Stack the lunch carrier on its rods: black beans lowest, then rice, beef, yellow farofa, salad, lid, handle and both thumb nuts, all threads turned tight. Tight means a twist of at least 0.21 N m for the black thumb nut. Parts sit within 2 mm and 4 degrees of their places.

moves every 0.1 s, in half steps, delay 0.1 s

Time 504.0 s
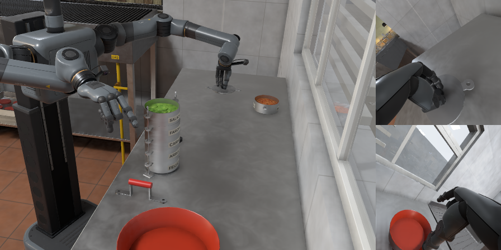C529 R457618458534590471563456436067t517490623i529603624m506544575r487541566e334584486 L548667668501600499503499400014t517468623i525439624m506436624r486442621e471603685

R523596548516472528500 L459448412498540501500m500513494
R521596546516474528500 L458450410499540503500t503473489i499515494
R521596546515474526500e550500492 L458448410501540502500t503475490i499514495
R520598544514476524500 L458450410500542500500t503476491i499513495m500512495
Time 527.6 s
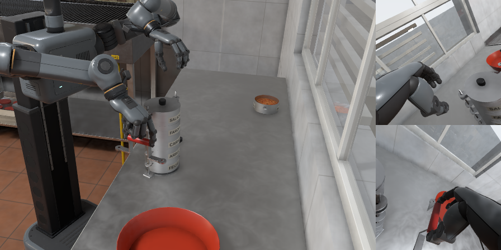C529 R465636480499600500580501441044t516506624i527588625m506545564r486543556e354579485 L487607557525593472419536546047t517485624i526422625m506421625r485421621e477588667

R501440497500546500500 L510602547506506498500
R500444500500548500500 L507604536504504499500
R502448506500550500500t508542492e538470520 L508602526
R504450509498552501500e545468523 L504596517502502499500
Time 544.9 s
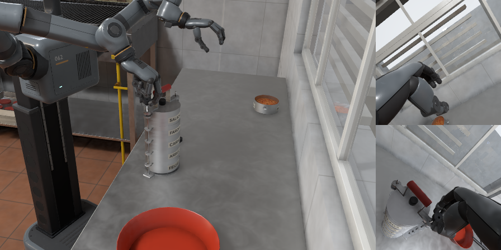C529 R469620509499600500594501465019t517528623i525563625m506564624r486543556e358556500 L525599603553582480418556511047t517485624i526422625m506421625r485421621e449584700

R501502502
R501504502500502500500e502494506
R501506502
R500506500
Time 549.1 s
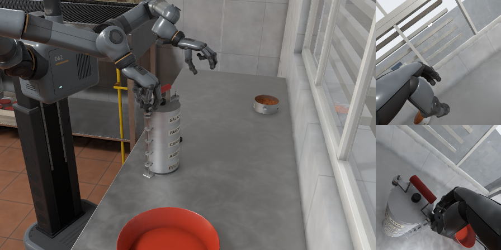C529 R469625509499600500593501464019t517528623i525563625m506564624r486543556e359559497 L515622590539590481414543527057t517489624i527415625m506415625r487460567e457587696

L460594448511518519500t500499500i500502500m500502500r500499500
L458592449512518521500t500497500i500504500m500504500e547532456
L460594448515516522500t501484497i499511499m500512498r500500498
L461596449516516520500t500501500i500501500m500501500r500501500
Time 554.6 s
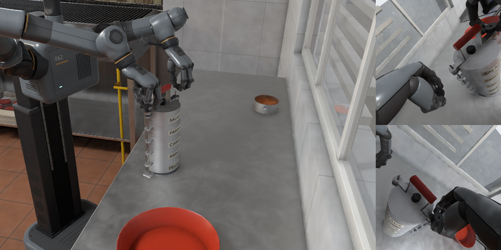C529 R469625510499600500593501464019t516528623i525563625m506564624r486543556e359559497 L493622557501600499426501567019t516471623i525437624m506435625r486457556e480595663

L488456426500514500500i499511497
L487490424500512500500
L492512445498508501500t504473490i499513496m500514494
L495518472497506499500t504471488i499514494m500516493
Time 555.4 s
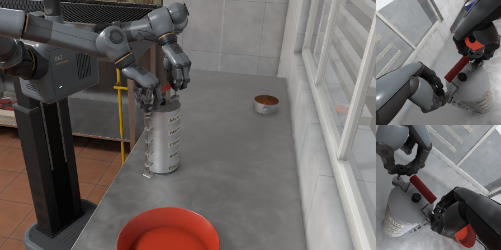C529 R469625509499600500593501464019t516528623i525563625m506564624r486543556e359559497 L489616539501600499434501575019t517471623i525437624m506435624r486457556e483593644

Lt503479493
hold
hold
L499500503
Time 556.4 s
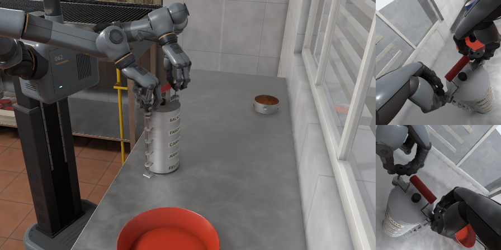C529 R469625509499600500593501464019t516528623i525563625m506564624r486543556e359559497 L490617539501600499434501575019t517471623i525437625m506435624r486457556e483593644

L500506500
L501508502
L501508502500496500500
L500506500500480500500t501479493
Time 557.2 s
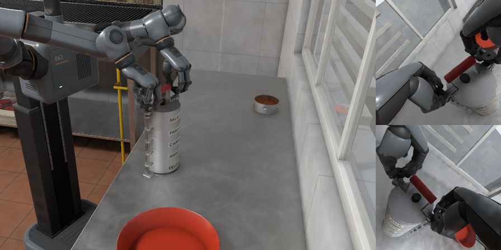C529 R469625509499600500593501464019t516528623i525563625m506564624r486543556e359559497 L490619539500600499417500556019t516471623i525437625m506435624r486457556e482591640

L498502501500530500500t503476492i499512496
R501502502 L499502503500546500500t502478493i499510497m500513495
L499502503500544500500
L500502500500528500500t503476492i499511496m500513494
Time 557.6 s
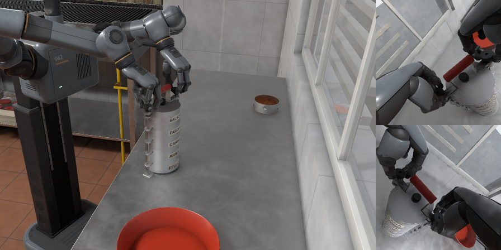C529 R469625510499600500593501464019t516528623i525563625m506564624r486543556e359559497 L489620539501600500425501566019t516471623i525437625m506435624r486457556e483593642

Lt503478493i499510497m500513495
hold
hold
L500506500
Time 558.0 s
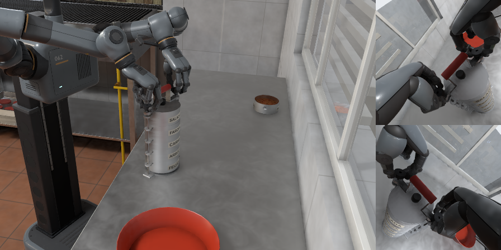C529 R469625510499600500593501464019t516528623i525563625m506564624r486543556e359559497 L489620539501600500434501575019t516472623i525437625m506435625r486457556e483594644

L500512500498500501500
L500510500t502479494m500512495
hold
Li499508497
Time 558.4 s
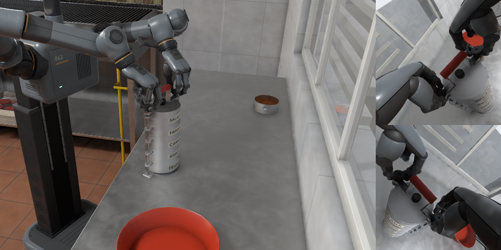C529 R469625510499600500593501464019t516528623i525563625m506564624r486543556e359559497 L489621539500600499434501575019t516472623i525438624m506435625r486457556e483595645

Lt502480493
Rt503520494i499489497m500491497 L500502500500502500500t502484495i500506498m500509496
R500500500t501507498i500496499m500497499 L501500502500512500500t501494499i500502500m500503499
R501498497499504498500t500499500i500501500m500501500 L502498503502522499500t500501500i500499500m500499500
R501498497499522498500m500500499e507486514 L504500502500532500500
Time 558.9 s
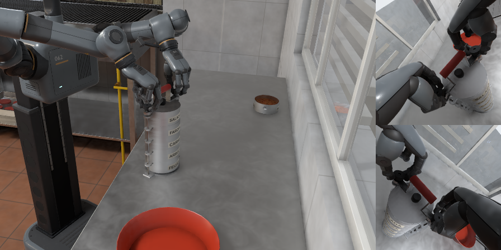C529 R469625509499600500593501464020t516527623i525563625m506564624r486543556e359559497 L490621539500600499439501579020t517473624i525437625m506435625r486457556e483595645

R501498497500544500500t500501500m500499500 L502500503500538500500t499499500i500501500
R503500501500566500500t501502500i500497499m500500501r500497510 L502498503500536500500t500497500i500501500r500502510
R503500501500582500500t501509498i499494498m500497499r500498509e555468545 L503500501500530500500t501491498i500504499m500504499r500502509
R502498499498580501500t502516497i499492498m500494498r500499504 L500500500500520500500t502485496i499508497m500507497r500501504
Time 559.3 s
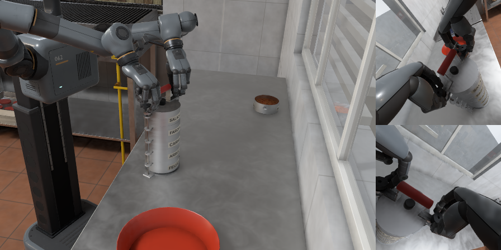C529 R469625509500600500572501431023t516526624i525564625m506565625r487540561e363555502 L490621539501600500462501592022t517473624i525435625m506434625r487459561e484599647

R500498500498570501500t503518495i499491498m500493497r500500497 Lt501485496m500506498r500500497
R500498500500542500500r500500497 L500500500498502501500t501487497r500500497
Rt502514496i499492498m500495498r500500497 Lt500491498i499506499m500503499r500500497
Rt502511497i499494498m500496498r500500497 Lt500490498r500500497
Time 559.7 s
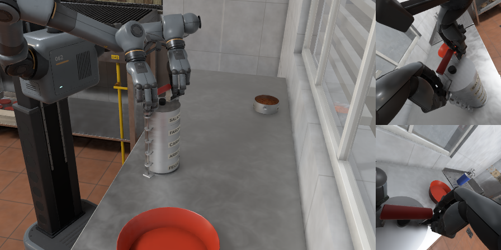C529 R469625509500600500538500407020t516527623i525563625m506564624r487540561e374551510 L490621539500600499468501595020t518472623i525436624m506436624r487459561e484600648

Rt502506499i500496499m500498499 Lt500491498
Rt502505499m500499499r500501499 Lt500491498r500499498
Rr500502500 Lt500493499i500504499m500502500
Rt501503500i500498500m500499500r500501500 Lt500496499i500502499m500501499
Rt500501500i500499500m500499500r500499500 Lt500499500i500501500m500501500r500501501
R500500500500486500500t500499500i500501500m500501500 Lt500501500i500499500m500499500
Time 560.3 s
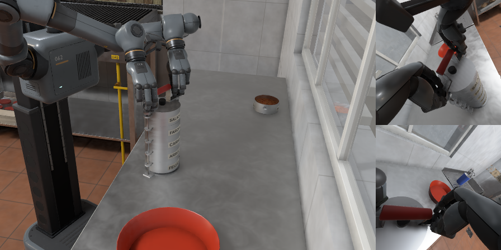C529 R469625509500600500538500408022t516526624i525564625m506565624r487542559e374551510 L490621539500600499468501595021t517473624i525436625m506435624r487458558e484600648

R500500500500462500500i500502500m500502500e470504481 L500500500500498500500t500501500i500498500m500498500
R500500500500436500500t500498500i500502500m500503500 L500500500502484499500t500502500i500498500m500497500
R498500501500414500500t500498500i500503500m500503500 L499500498502462499500t500503500i500497500m500497500
R497500499502404499500t500496500i501506500m500504500r500500503e438538448 L499500498500440500500t500504500i501494500m500496500r500500503
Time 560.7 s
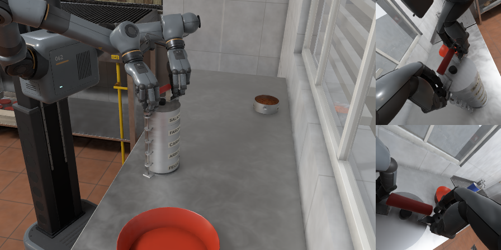C529 R469625509499600500562500422025t516524624i525566625m506567624r487541559e368552505 L490621540500600499463501593025t517474624i525433625m506433624r487460559e484599648

R496500498502402499500t500498499r500500505 L498500497500420500500i500495500r500500505
R497500499502406499500i500503499r500499506 L499498498500406500500t500501500i500498500r500500506
R500500500502418499500t500501500m500501500r500500505 L502498499500400500500
R502500499502438499500e496524483 L503500498502400499500r500500503
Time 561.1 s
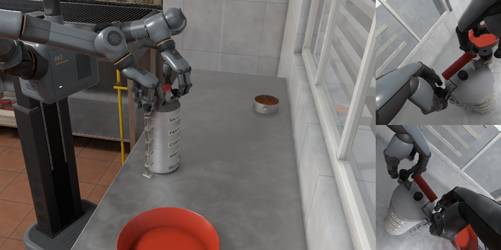C529 R469625509499600500599501483033t516522623i526571625m506570624r487540563e357561495 L490621539500600499418501557033t517478624i526428625m506429624r487460564e483592641

R502500499500464500500 L502500499502408499500e479466423
R500498500499482498500 L500500500502430499500e478466440
L499498503502466499500
R498500504500498500500 L498498504500490500500
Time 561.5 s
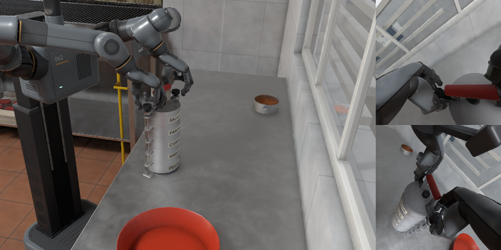C529 R469625509500600500599500515032t516523624i526571624m506571624r487540566e357564493 L490622539500600499400500495032t517478624i526429625m506429624r487460566e479585626

L499500503
hold
hold
hold
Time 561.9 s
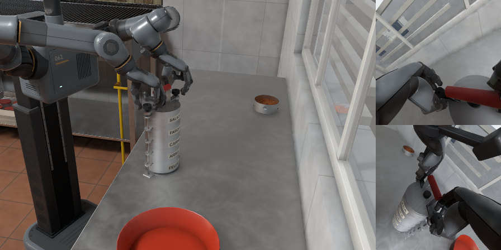C529 R469625510500600500599500516032t516523624i526571624m506571624r487540566e357564493 L490621539500600499400500490032t517478624i526429625m506429624r487460566e478584625

R498500497 L498500497
hold
hold
hold
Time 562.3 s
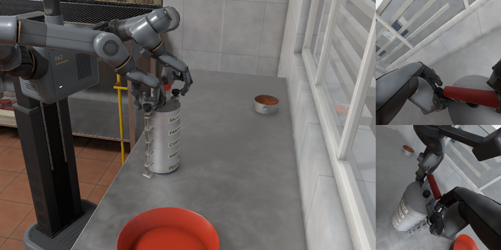C529 R468625509500600500599500516032t516523624i526571624m506571624r487540566e357565493 L490621539500600499400500490032t517478624i526429625m506429624r487460566e478584625

Rt500505500i500496500m500495500 L500500500t500494499i499506499m500505500e497492502
R500500500500502500500 Le495488503
R500498500t500505500i500496500m500495500 L500500500500502500500t500495500i499506500m500505500
Rt500499500i500496500 L500500500t500497500i500501500m500500499e497488502
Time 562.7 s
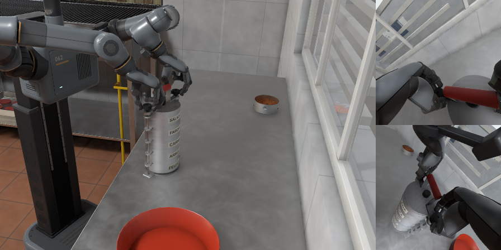C529 R469625509499600500599501515025t516526624i525568624m506567624r487540566e357565493 L490621539500600499400500491024t517474623i525434624m506433625r487460566e478583625

R501498502500502500500t501509498m500497499 Lt501483495i500506498m500507497r500500498
Rt502523493i499491497m500491496r500500497 L500500500500506500500t503470488i499513495m500513494r500500497
R500500500t504534486i499486495m500486493 L501500502500526500500t503469487i499514495m500514494r500500497
R501500502500504500500t504530488m500488494r500500497 L501500502500548500500t503470488i499514496m500516494r500500497
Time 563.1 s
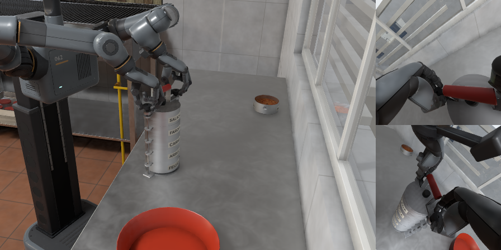C529 R468625509499600500599501514019t517529623i525566624m506564624r487540565e357564493 L489622538501600499400501496018t518470623i525436624m506434624r487460564e477581626

R503498501500524500500t503528489i499485495m500487495r500500497 L501500502500574500500r500500497
R503498501500548500500t503526490 L501500502498592501500t502473489i499512496m500515494r500500497e520534576
R504500502498568501500t503524491i499487496m500489496r500500497 L501500502498596501500t502477492i499509497m500511496r500500497
R504500502498582501500t503519494i499491498m500491497r500500497 L501500502500592500500t501483494i500506498m500508497
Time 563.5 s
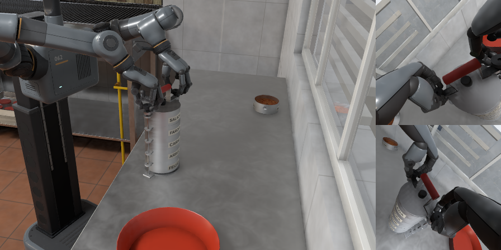C529 R468625509499600500599501488019t516530623i525565624m506564624r487540561e356562494 L489622539501600500414501552018t517470623i525437624m506434624r487460560e481585638

R504500499500592500500t503516495i499493498m500493497e537458540 L503500501500584500500t501487496i500504499m500507498r500499497
R503500498500598500500t503513497i500494499m500494498r500501498 L503500501498576501500t500489497i500503499m500505498
R503500498500596500500t503511498i500495499m500495499e564462556 L503500501498556501500t500490497
R503500498500590500500r500501499 L504500499498530501500t500488497m500506498r500499499
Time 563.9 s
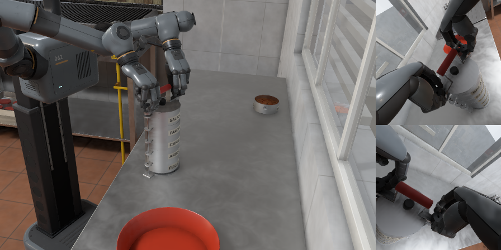C529 R469625509500600500569500427020t516528623i525565624m506564624r487541558e364554503 L489622539501600500459500591019t517471623i525436624m506434624r487459557e483593648

R502500499498562501500t503510498i500497499m500497499r500501499 L503500498498514501500t500486496i500505499m500507498r500498499
R502502499499526503500t502509498i500498499m500498499r500501499 Lt501481494i499508498m500510497
Rt502506498i500499499m500499499 Lt501480494
Rm500498499 Li499509498
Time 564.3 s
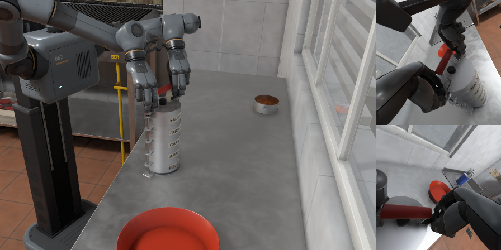C529 R469625509500600500538500407021t516528624i525566624m506564624r486542557e374550511 L490621539501600499468501595019t518471623i525437624m506434624r486457556e483596649

Rt502508498i500497500m500497499r500500501 L502500499t500482495i499507498
R502500499500500500500t502511497i500496499m500496498 Lt500484495i500506498m500508497
Rt501505499i500498499m500498499 Lt500493498i500503499m500504499
R502500499500498500500t500499500i500501500m500501500r500500499 Lt500500499i500499500m500499500
R502500499500480500500t500499500i500502500m500502500 L502500499500498500500t500501500i500499500
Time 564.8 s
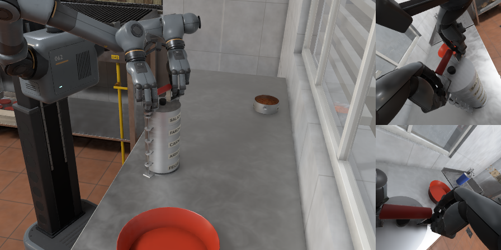C529 R469625509500600500538500407021t516527623i525565624m506564624r487542558e374550511 L490621539501600499468501595020t517472623i525437624m506434624r486457556e483596649

R502500499500456500500t500499500i500503500m500503500e464508476 Lt500501500i500498500m500498500
R499502498501432502500t500499500i500503500m500503500 L502500499502482499500t500501500i500498500m500497500
R497502499501412502500t500498500i500503500m500503500 L501500497503456501500t500502500i500496500m500496500
R497502499502402499500i500501500e438538448 L498500497501432502500t499503500i500496500
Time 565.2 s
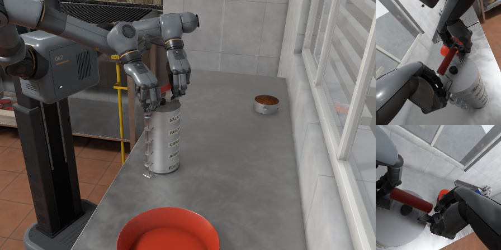C529 R469625509499600500571501430027t516524624i526569624m506567624r486542556e367552505 L490621539501600500458501591025t518475623i525434624m506432624r486457556e483595648

R496502498502400499500 L498500497500416500500
R497500499502408499500m500502501r500499504e469552454 L500500500501404497500i500498500r500501502
R500498500502420499500i500501501m500502501r500499505 L500500500502400499500r500501505
R500500500502442499500t501500500r500499505 L502500499500402500500i500499500r500501505
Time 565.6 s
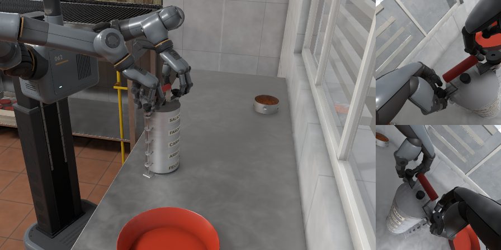C529 R468625509499600500600501493030t516523624i526569624m506569624r487542559e357562495 L490621539500600499411501546031t517477623i526430624m506429624r486457557e481587641

R500500500502466499500i500501500m500501500r500499505 L502500499502408499500r500501505
R500500500500484500500i500501500r500499505 L500500500502436499500r500501505
L498500501502474499500r500501504
Rr500500502 Lr500501503
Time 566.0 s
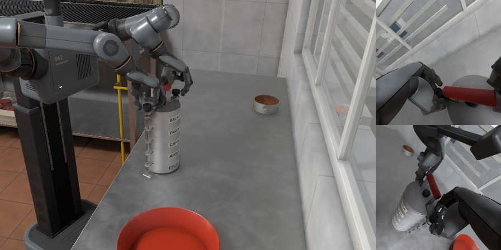C529 R469625508500600500599500516032t517523624i526571625m506571625r487540565e357566492 L490622538501600499400500491031t517477623i526429624m506429624r487459564e478582626

L499500503500500500500
hold
R500500500t500501500i500499500m500499500
Rt500505500i500495500m500495500 Lt500495500i500504500m500505500
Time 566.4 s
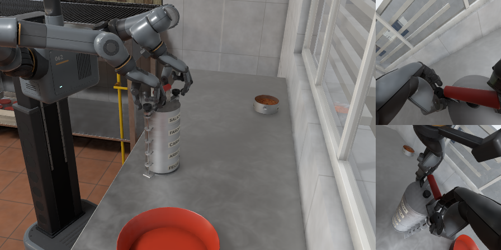C529 R469625509499600500599501516032t517523624i526571625m506571625r487540566e357566492 L490622539501600499400501490031t517477623i526429624m506429624r487460566e477582625

R500500500500502500500
Rt500505500i500495500m500495500 Li500504500m500505500
Rt500504499i500498499m500499499 L501500502500502500500t499500500i500499500m500501500
Rt502519494i499492497m500493496r500500498 L500500500t501489497i500504499m500505498r500500499
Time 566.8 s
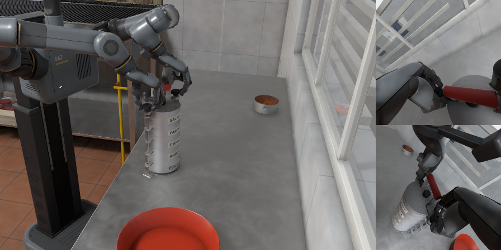C529 R469625509499600500599501515023t516526624i525566625m506565625r487540566e357566492 L490622539501600499400501491023t517473624i525433624m506433625r487460566e477582625

R500500500500502500500t504531488i499486495m500488494r500500497 L500500500500502500500t501483495i499507498m500508497r500500497
Rt504530488i499486495m500488495r500500497 L500500500500516500500
R501498502500502500500t505532487i499483495m500486495r500500497 L501500502500540500500t502483495i499507498m500510496r500500497
R503498501500516500500t505531488r500500497 L501500502500564500500t502480494i499509498m500512496r500500497
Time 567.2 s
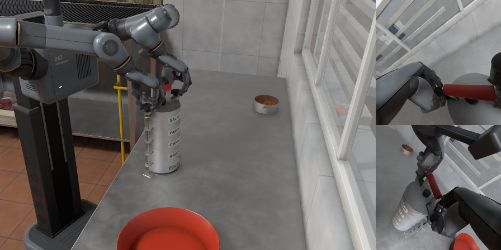C529 R468625509499600500599501514019t516530623i525566624m506564623r487540563e357566492 L490622538501600500400501501020t517471623i525435624m506434624r487460564e478582626

R503498501500538500500t505529489i499484495m500488495r500500497 L500500500498586501500t502477492i499510497m500512495r500500497
R501500502500560500500t504524491i499488496m500491496r500500497 L498498501498594501500m500512495r500500497
R503500501500576500500t503517495i499492498m500495498e515464529 L501500502500592500500t503476491r500500497
R503500501500588500500t503510498i500495499m500498500r500501497 L500500500500588500500t503475491i499510497m500513495
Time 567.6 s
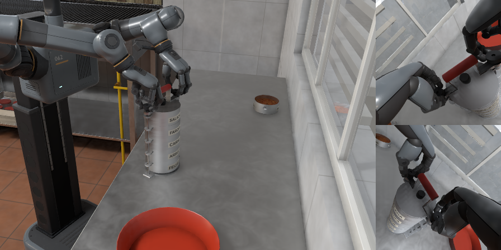C529 R468625509499600501598501480019t515529623i525565624m506563623r487540559e357563494 L490622539501600500420501560019t517471623i525436624m506435624r487460560e481586641

R503500501498596501500t503510498 L500498500498578501500t503477492i499509497m500512495r500499498
R504500499498598501500t503509498i500496499m500498499e564460551 L502498499498564501500t502479493i499508498m500511496
R503500498500594500500t503509498r500501499 L502498499498540501500t502482494i500507498m500510496r500499499
R502500499500576500500 L502500499501520502500t502483495i500506499m500509497r500499499
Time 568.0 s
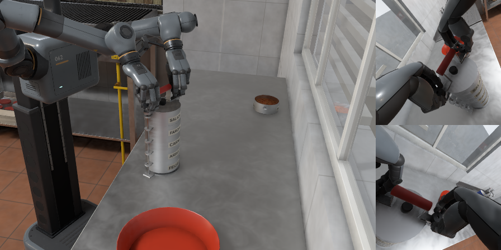C529 R469625509500600500561500420021t516527623i525565624m506564624r487541557e366555502 L490622539501600499463501593019t517471623i525436624m506435624r487459557e483594648

R502500499498538501500t503511497i500495499m500497499r500501499 L501500497t501488497i500504499m500506498r500499499
Rt503514496i499494498m500496498r500501500 Lt500490497i500503499r500499499
R500500500t503515496i499493498m500495498 Lt500491498m500505498
Rt503517496i499492498m500494498 Li500502499
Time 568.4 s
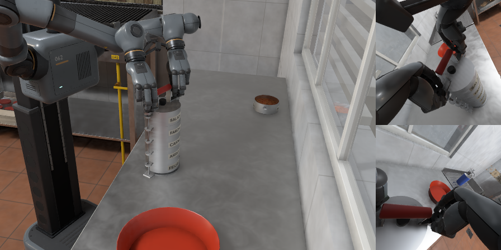C529 R469625509500600500538500408020t516528623i525566624m506564624r486543556e374552508 L490622539501600500468500595020t518472623i525436624m506435624r486458556e483595648

Rt504518495i499491498m500493498 Lt500487497i500504499m500506498
Ri499491497 Lt501483495i500506499m500508497
Rt502511497i500494498m500496498 Lt500490497i500503499m500505498
Rt500502500i500499500m500499500 Lt500499500i500501500m500501500
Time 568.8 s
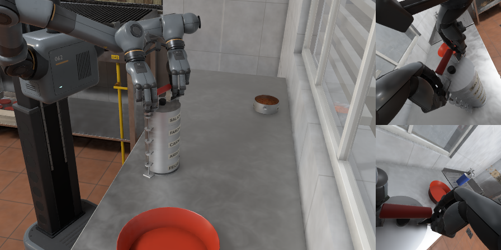C529 R469625509500600499539500408020t516528623i525565624m506564624r486543557e374552508 L490622539501600500468500595020t518472623i525436624m506435624r486457556e483595648

R503500501501490502500t500499500i500501500m500501500 Lt500501500i500499500m500499500
R503500501501466502500t500499500i500502500m500502500e474504484 L502500499500498500500t500501500i500498500m500498500
R502502499500442500500t500499500i500502500m500502500 L502500499500488500500t500502500i500497500m500497500
R497500499502418499500t500498500i500503500m500503500 L500500500500468500500t500502500i500497500m500497500
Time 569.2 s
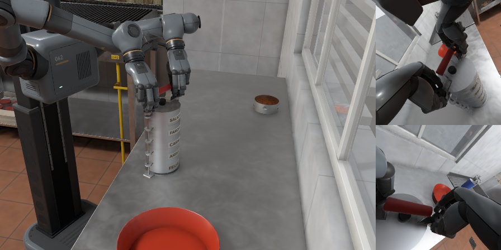C529 R469625509499600500554500416024t516526624i525567624m506566624r486543557e371552506 L490622539500600500466500594024t518475624i525434624m506433624r486457556e483595648

R496500501503404501500t500497500i500503500m500504500e435536450 L499500498500444500500t500503500m500497500
R496500498500402500500t500497499 L498500497500422500500i500498500m500497500r500501502
R496502498500406500500r500499503 L499500498502408499500t499502500i500498500r500501505
R499500498502414499500t501499500i500501500m500501500r500499505e479532473 L502500499502400499500i500498500r500500506
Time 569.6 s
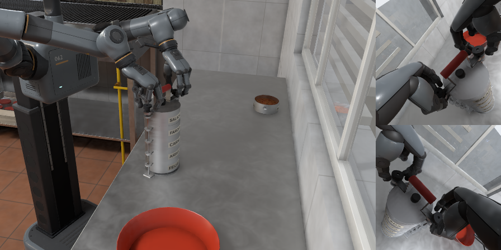C529 R469625509499600500596501471031t516523623i526570625m506570624r486543557e359559497 L490622539500600499426500568030t518477624i526431624m506429625r487458557e482589646

R502500499502430499500r500499505 L503500498501400497500t499500500i500498500r500501505
R502500499502458499500m500501500r500499505 L502500499501406497500r500501505
R500500500502480499500r500499505 L500500500502422499500r500501504
R498498501500492500500r500499504 L499500503502458499500
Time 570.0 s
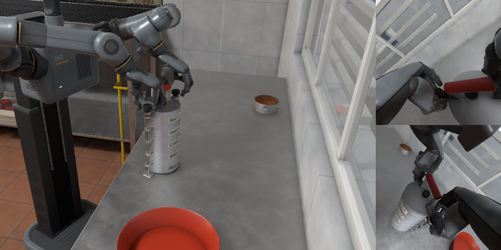C529 R469625509499600500599501514032t517522624i526571625m506571624r487541563e357565492 L490622538501600499400501502032t517478624i526429624m506429625r487459564e479582630

L499500503500488500500
Lr500500501
hold
hold
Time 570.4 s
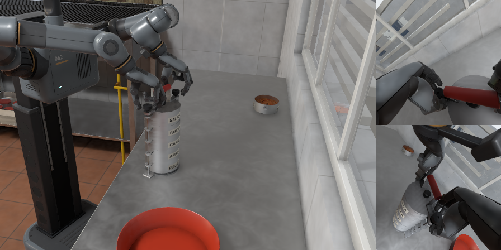C529 R468625509499600500599501516033t517522624i526571625m506571624r487540566e357566492 L490622539501600499400501490032t517478624i526429624m506429625r487459566e477582625

Rt500501500i500499500 Lt500498500m500501500
Rt500505500i500495500m500496500 Lt500495500i500503501m500505500
R500500500500502500500t500505500 L498500501500502500500t500495500
R501500502t500505500i500495500m500496500 Lt500495500i500504500m500505500
